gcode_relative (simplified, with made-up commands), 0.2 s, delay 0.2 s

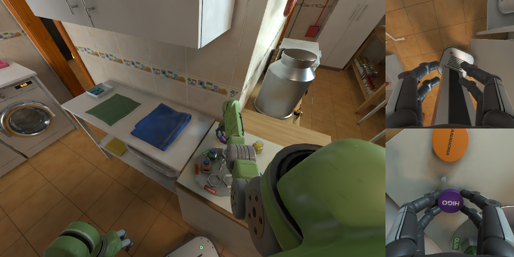R 541 -480 27, 0 0 -100, -99 -15 0, 36, tips 18 -24 147, 18 28 146, -18 29 147, -18 -25 147. L 243 188 98, 0 0 -100, 36 -93 0, 40, tips 18 28 147, 18 -28 146, -18 -28 146, -18 28 147. Base. Camera 102 -36 761, 61 -30 -74, -45 -89 0

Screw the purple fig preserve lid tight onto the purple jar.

T1 G91 G1 X0.8 Y10.6 Z10.1 A0.0 B0.0 C0.0 S16.1
T1 M100 (middle) 0.0 1.1 1.4
T2 G91 G1 X0.1 Y-0.3 Z0.0 A0.0 B0.0 C0.0 S39.7
